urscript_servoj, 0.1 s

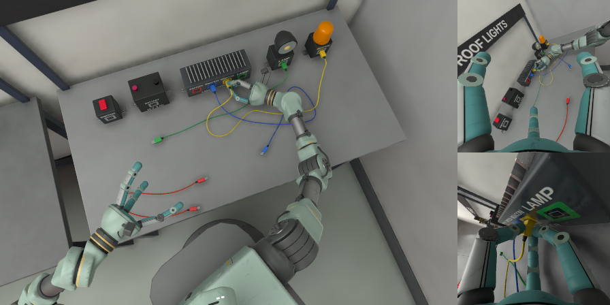R joints 13 45 4 63 135 -57 108, 585 -486 29, 86 46 -21, -17 -13 -98, 8, tips 0 -24 146, 6 2 146, -5 2 146. L joints 62 35 -43 143 -129 62 -81, 369 -42 361, 24 -95 -20, -97 -24 -1, 142, tips 0 82 147, 71 -41 147, -71 -41 147. Torso joints 405. Base. Camera 171 -110 1129, 19 -17 -97, -63 -78 2
servoj([0.2305, 0.7799, 0.0620, 1.0973, 2.3621, -1.0007, 1.8815]) # right
rq_move(241) # right
set_thumb([0.000, -0.024, 0.146]) # right
set_index([0.006, 0.002, 0.146]) # right
set_middle([-0.005, 0.002, 0.146]) # right
servoj([1.0800, 0.6062, -0.7484, 2.4984, -2.2582, 1.0869, -1.4161]) # left
rq_move(0) # left
set_thumb([0.000, 0.082, 0.147]) # left
set_index([0.071, -0.041, 0.147]) # left
set_middle([-0.071, -0.041, 0.147]) # left
set_torso([0.405])
set_base([0.000, 0.000, 0.0000])

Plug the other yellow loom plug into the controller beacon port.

servoj([0.2261, 0.7808, 0.0633, 1.1031, 2.3626, -0.9992, 1.8824]) # right
rq_move(213) # right
set_thumb([0.000, -0.037, 0.145]) # right
set_index([0.010, 0.006, 0.147]) # right
set_middle([-0.010, 0.005, 0.147]) # right
set_base([0.000, 0.000, 0.0004])
